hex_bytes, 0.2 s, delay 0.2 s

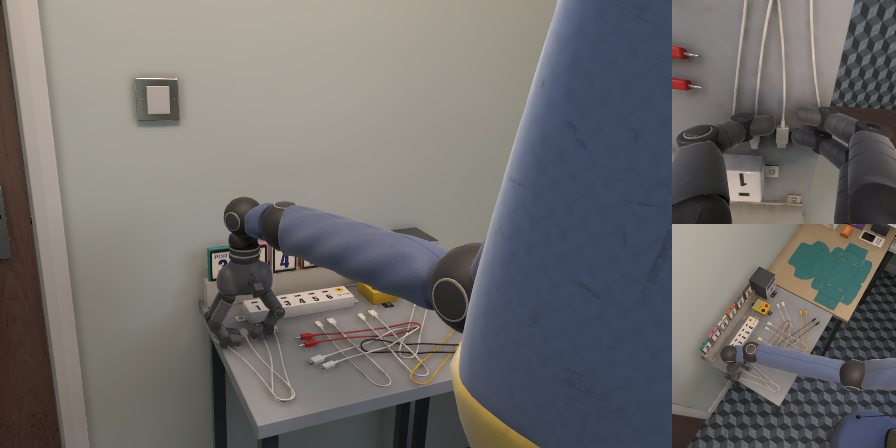R -163 600 1044, 0 100 0, -91 0 -41, 20, tips 0 -22 158, 15 21 160, -15 21 160. Base. Camera 602, 1 31 95, 100 -4 0

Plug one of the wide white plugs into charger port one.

7FE8027F4800800800EA48007E780280080F7FD8008257FC800800800
